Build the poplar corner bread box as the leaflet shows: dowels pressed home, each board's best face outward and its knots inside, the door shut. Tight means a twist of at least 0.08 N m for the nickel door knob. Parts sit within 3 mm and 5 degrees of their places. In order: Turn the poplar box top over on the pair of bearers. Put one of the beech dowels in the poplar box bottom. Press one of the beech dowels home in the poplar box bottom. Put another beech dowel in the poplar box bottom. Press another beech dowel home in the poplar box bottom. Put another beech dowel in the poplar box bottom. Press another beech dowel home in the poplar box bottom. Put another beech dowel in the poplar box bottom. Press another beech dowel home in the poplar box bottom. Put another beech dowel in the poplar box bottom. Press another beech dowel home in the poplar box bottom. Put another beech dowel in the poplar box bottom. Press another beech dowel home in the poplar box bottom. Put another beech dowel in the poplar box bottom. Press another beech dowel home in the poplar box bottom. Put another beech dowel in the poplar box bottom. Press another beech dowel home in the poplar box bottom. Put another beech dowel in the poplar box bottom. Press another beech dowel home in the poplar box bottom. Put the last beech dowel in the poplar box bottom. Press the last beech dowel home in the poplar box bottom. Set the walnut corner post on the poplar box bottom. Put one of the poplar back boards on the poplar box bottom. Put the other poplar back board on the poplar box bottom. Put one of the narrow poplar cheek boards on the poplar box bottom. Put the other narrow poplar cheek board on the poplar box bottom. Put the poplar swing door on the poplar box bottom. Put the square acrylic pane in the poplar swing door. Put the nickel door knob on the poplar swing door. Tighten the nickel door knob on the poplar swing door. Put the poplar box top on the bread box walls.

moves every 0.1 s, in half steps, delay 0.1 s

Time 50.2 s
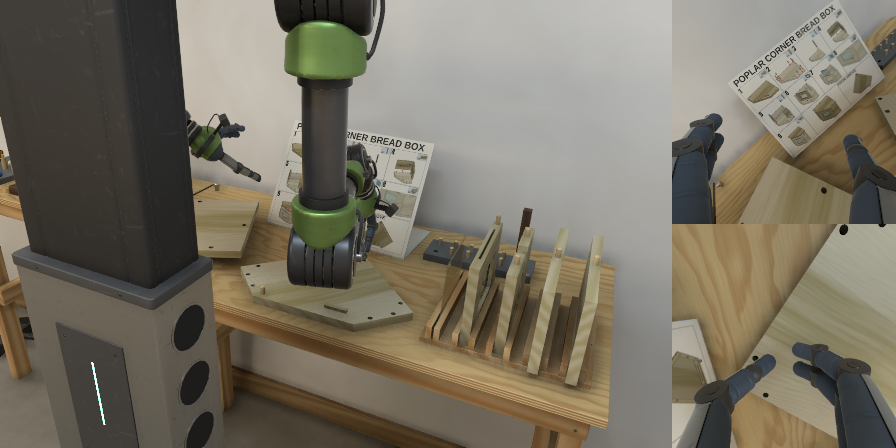C525 R522649540503600498449499414017t500482645i512517646m488517646e498601439 L447607580566540564539554426126t500575645i512426647m488426647e398600475

R640496577502530499500
R639496580504530499500
R636498583504530499500
R629500589504530501500
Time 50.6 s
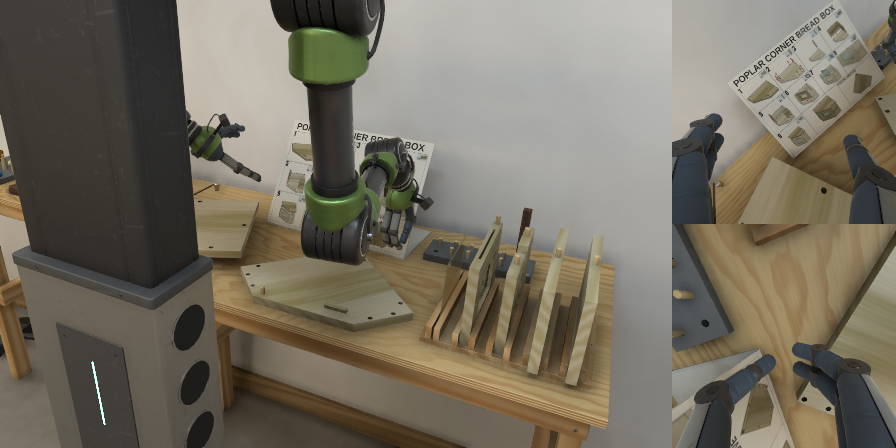C525 R544649553502600498436500423017t500482645i512517646m488517646e504599456 L447607580566540564539554426126t500575645i512426647m488426647e398600475

R622502594503528501500
R608504595503526503500
R589504588503524503500
R563504569504520501500
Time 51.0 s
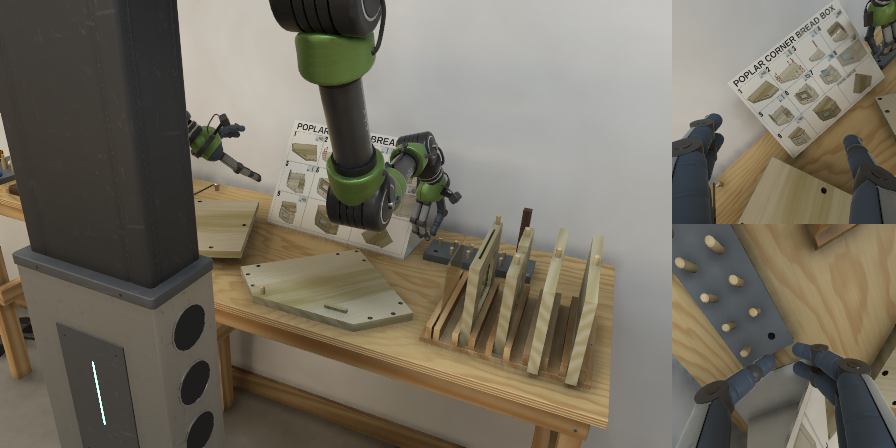C525 R564650569500600499424499435017t500482645i512517646m488517646e516590479 L447607580566540564539554426126t500575645i512426647m488426647e398600475

R542502549504514501500
R522500528502508499500
hold
hold
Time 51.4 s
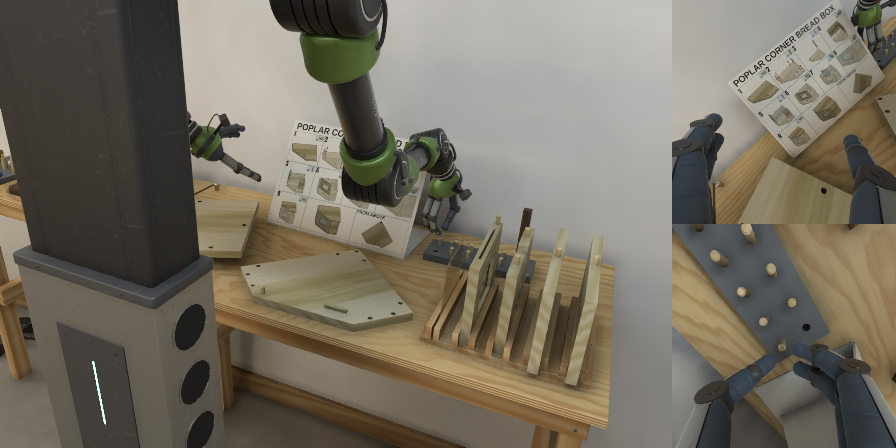C525 R570651576500600500420500440017t500482645i512517646m488517646e520585486 L447607580566540564539554426126t500575645i512426647m488426647e398600475

hold
hold
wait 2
R499504498
R499510498
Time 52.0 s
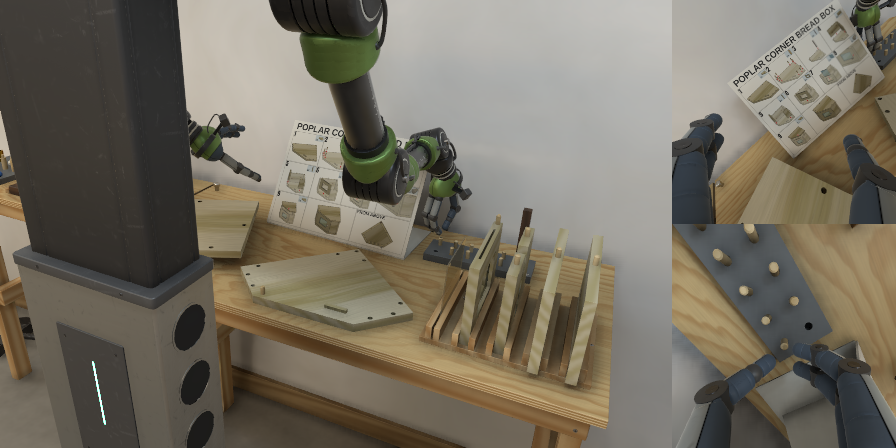C525 R570651576500600500420500440017t500482645i512517646m488517646e520585487 L447607580566540564539554426126t500575645i512426647m488426647e398600475

R499522498
R499532498
R499534498
R499530496
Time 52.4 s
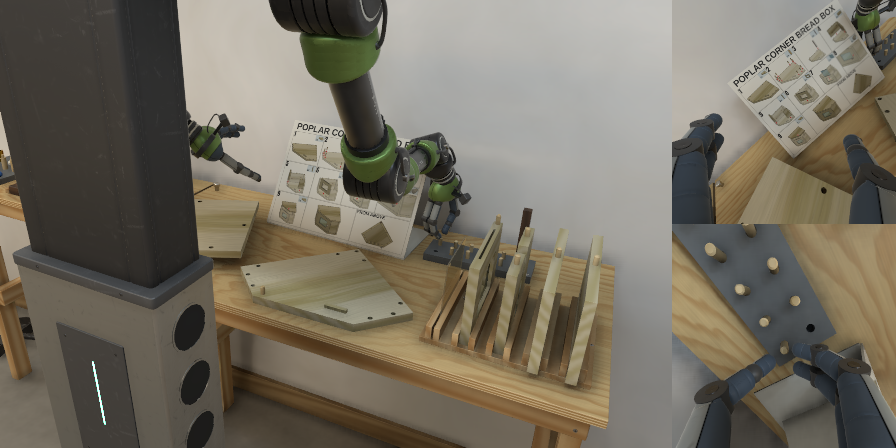C525 R570654576500600500420500440017t500482645i512517646m488517646e520584488 L447607580566540564539554426126t500575645i512426647m488426647e398600475

R499520496
hold
hold
Rt500503500i500497500m500496500
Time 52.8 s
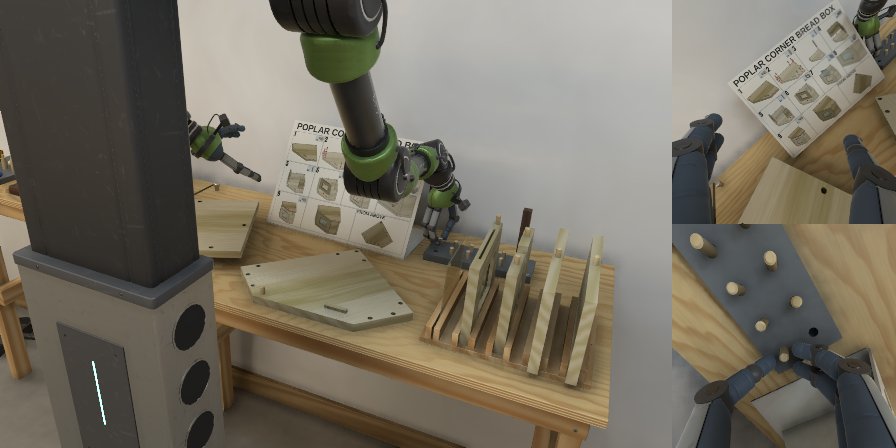C525 R570658576500600500420500440017t500482645i512517646m488517646e521584488 L447607580566540564539554426126t500575645i512426647m488426647e398600475

Rt500504500i500496500
Ri500496500m500496500
Rt500504500i500496500m500495500
Rt500504500i500496500
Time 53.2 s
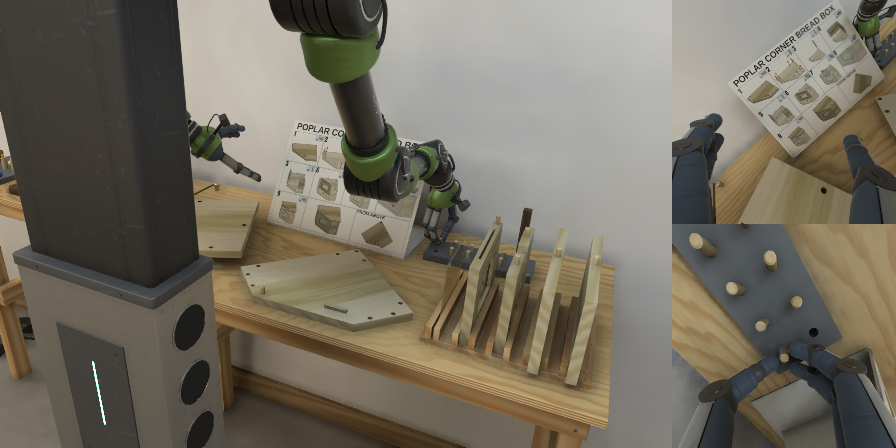C525 R570658576500600500420500440010t500486645i512514646m488513646e521584488 L447607580566540564539554426126t500575645i512426647m488426647e398600475

Rt500504500i500496500m500495500
Rt500504500i500496500m500495500
Rt500499500i500501500m500495500
Rt500501499i500499499m500500499
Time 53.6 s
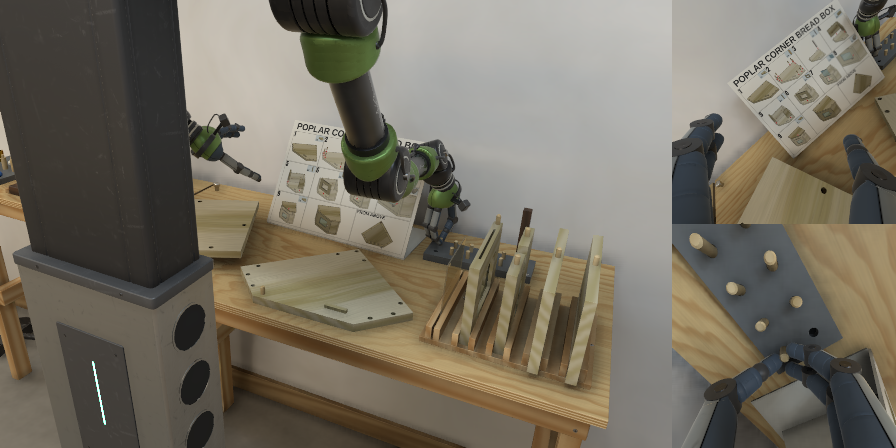C525 R570658576500600500420500440002t500490645i512511647m488507647e521584488 L447607580566540564539554426126t500575645i512426647m488426647e398600475

Rt500504498i500496498m500499498
Rt500505498m500499498
hold
Ri500495499m500499500
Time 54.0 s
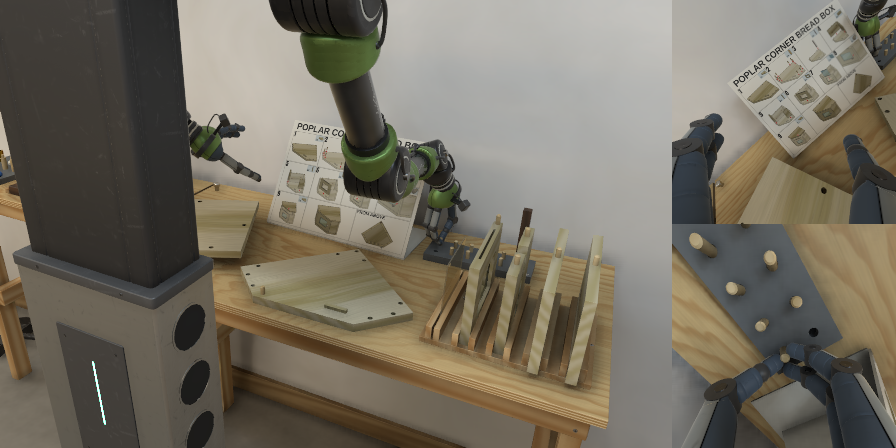C525 R570658576500600500420500440000t500491644i512511646m488505645e521584488 L447607580566540564539554426126t500575645i512426647m488426647e398600475

hold
hold
R499494498i500495498
R500490500
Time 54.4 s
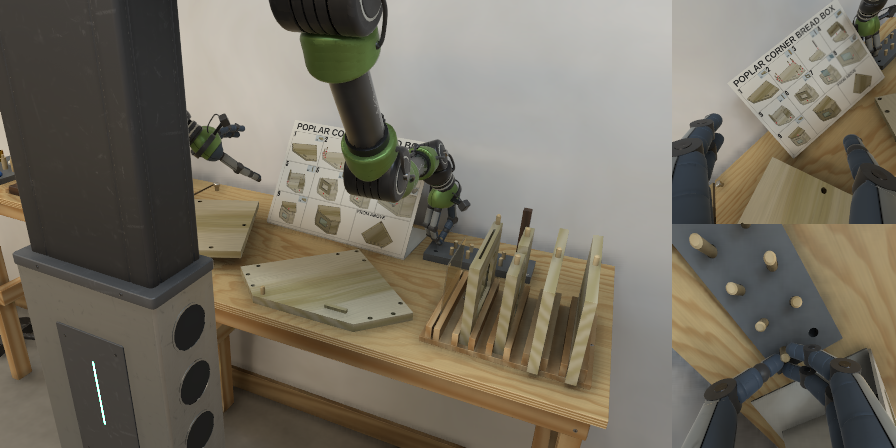C525 R570658576500600500420500440000t500491644i512511647m488505645e521584488 L447607580566540564539554426126t500575645i512426647m488426647e398600475

R499480498
R499470496
R492458490
R482450479500498500500
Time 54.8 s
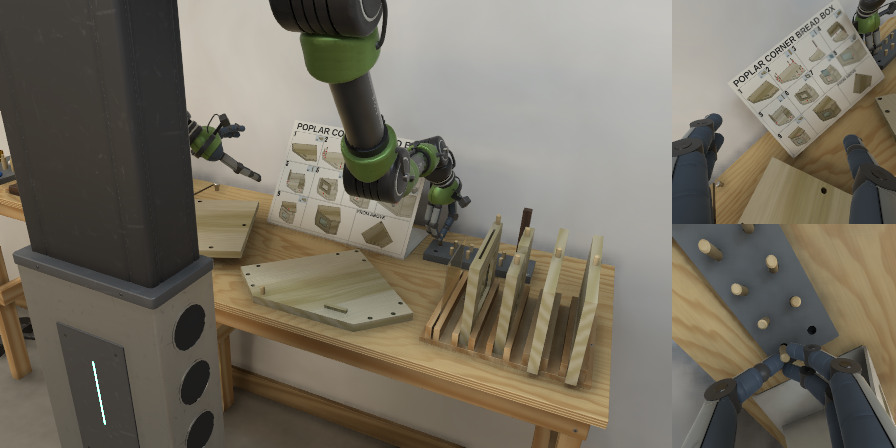C525 R570655576500600500420500440000t500491644i512511647m488505645e520584488 L447607580566540564539554426126t500575645i512426647m488426647e398600475

R458454457499494498500
R433462434499490496500
R406476416497486497500
R387486409497484497500
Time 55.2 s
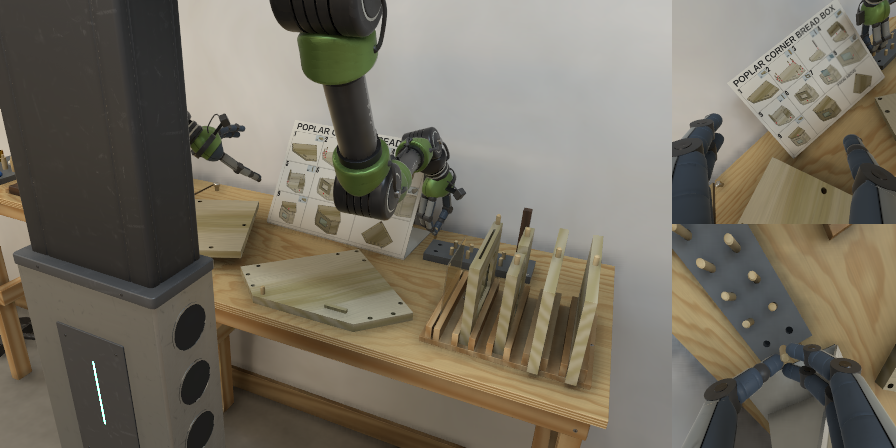C525 R563648569501600500422501438000t500491644i512511647m488505645e516589481 L447607580566540564539554426126t500575645i512426647m488426647e398600475

R373492412496482499500
R365496419497482499500
R359500427497482499500
R356502430498482501500
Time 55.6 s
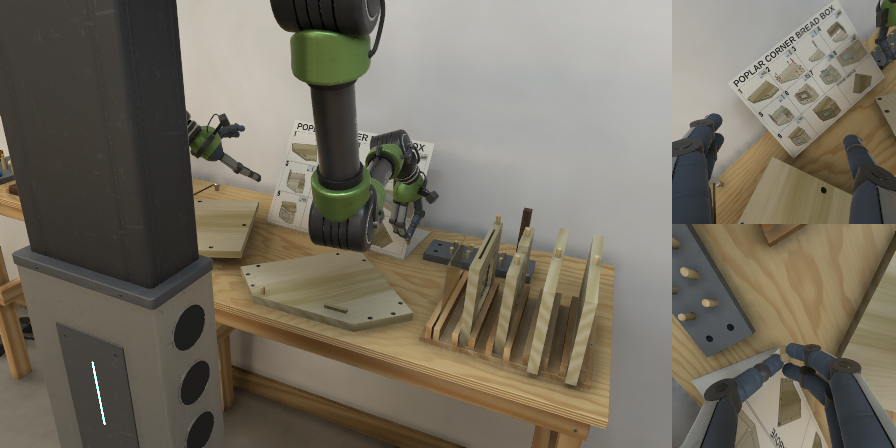C525 R544647556503600499428501431000t500491644i512511647m488505645e506597464 L447607580566539564539554426126t500575645i512426647m488426647e398600475

R355504433498482501500
R354504435499482503500
R354504435499482503500
R354502437499482503500
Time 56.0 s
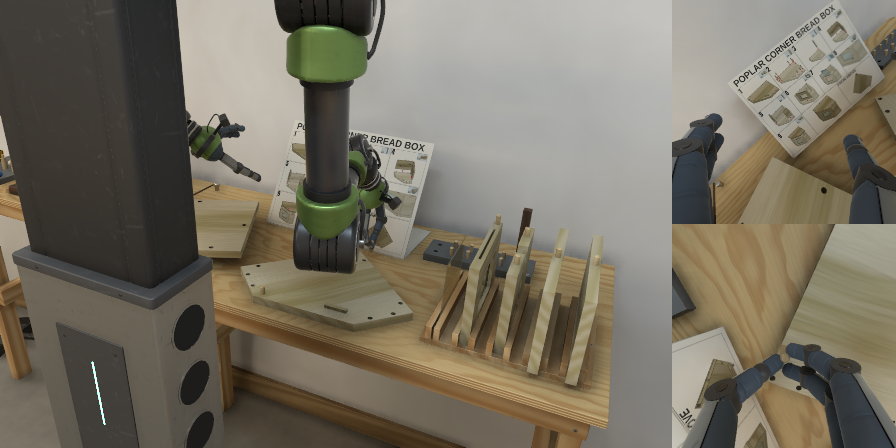C525 R518648545503600498436501423000t500491644i512511647m488505645e499600447 L447607580566540564539554426126t500575645i512426647m488426647e398600475

R354502435501482502500
R354502437501482502500
R354504435501482504500
R356504435499480504500
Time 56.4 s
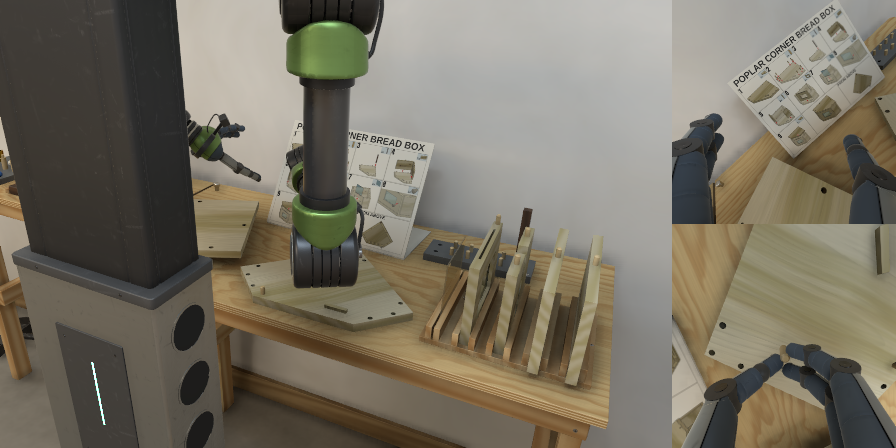C525 R498648537503600499443501418000t500491644i512511647m488505645e498601439 L447607580566540564539554426126t500575645i512426647m488426647e398600475

R356504435499480504500
R356502435501480504500
R359504438501480504500
R366506440501482504500
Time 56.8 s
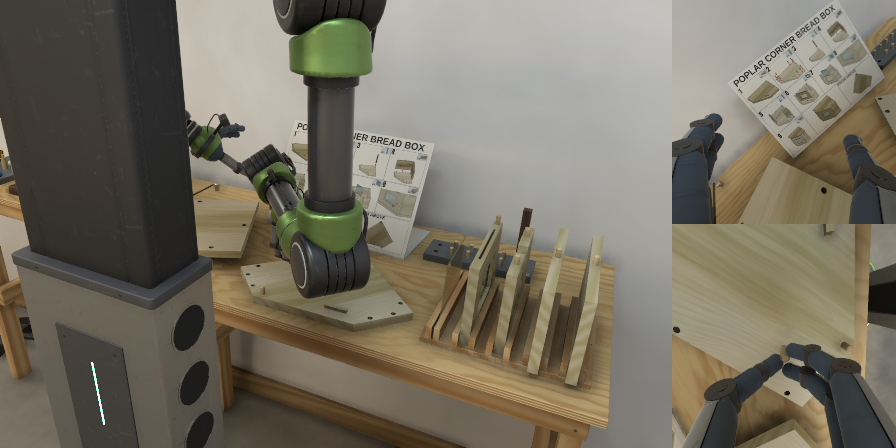C525 R475648527502600500452501412000t500491644i512511647m488505645e501600434 L447607580566540564539554426126t500575645i512426647m488426647e398600475

R391514452501486504500
R420520464501490504500
R455524479
R477522489499496503500
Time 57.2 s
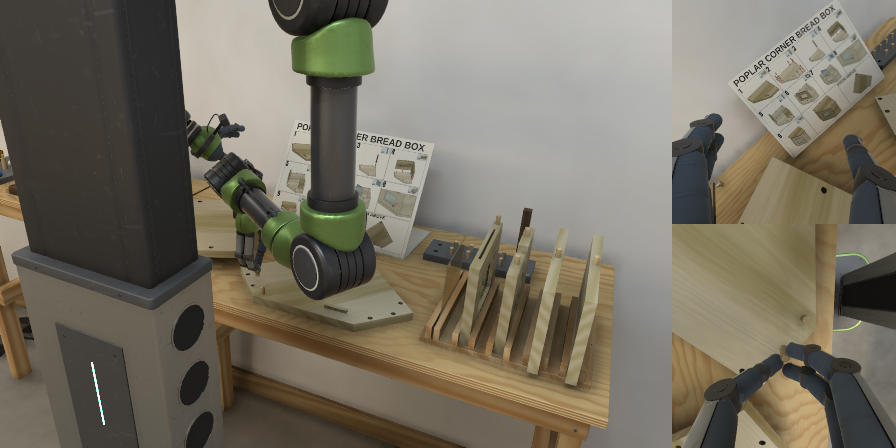C525 R458651520501600501459501409000t500491644i512511646m488505645e502600435 L447607580566540564539554426126t500575645i512426647m488426647e398600475

hold
hold
R499502498
Rt500502499i500494497
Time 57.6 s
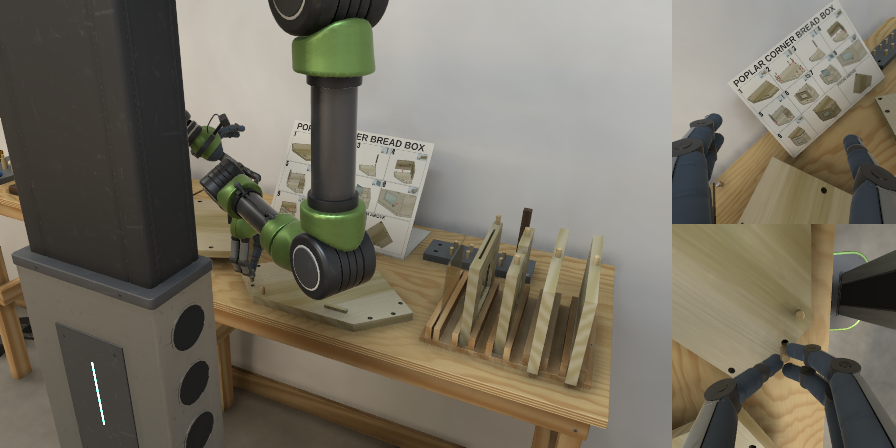C525 R456653520500600500460500408000t500491644i512511646m488505645e502600435 L447607580566540564539554426126t500575645i512426647m488426647e398600475

hold
hold
hold
R501500497
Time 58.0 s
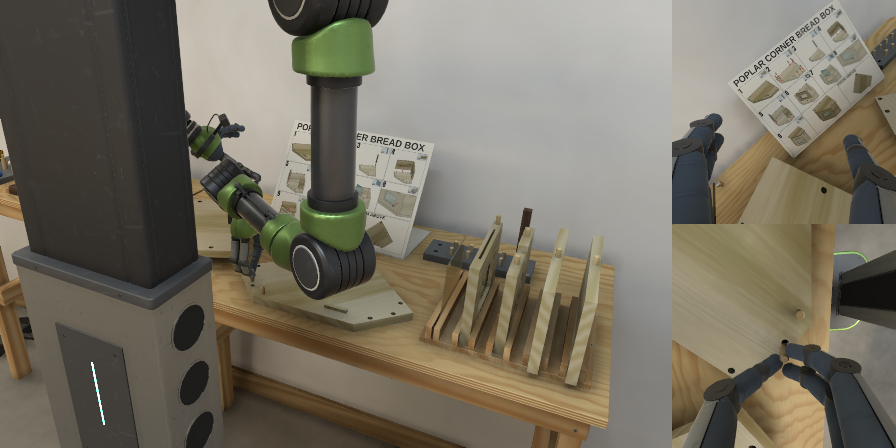C525 R456653520500600500460500408000t500490645i512510646m488505645e502600435 L447607580566540564539554426126t500575645i512426647m488426647e398600475

R501504496
R502508493
R502512493
R502516493
R501520496
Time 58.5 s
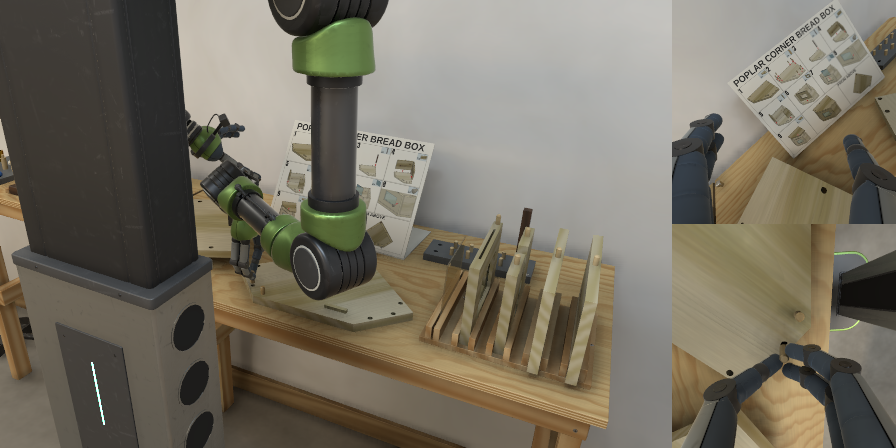C525 R457654519500600500460500408000t500490645i512510646m488505645e502600435 L447607580566540564539554426126t500575645i512426647m488426647e398600475

R501520497
R499516498t500502500i500497499
R501510497t500501500i500499500
Rt500499500i500501500m500501500
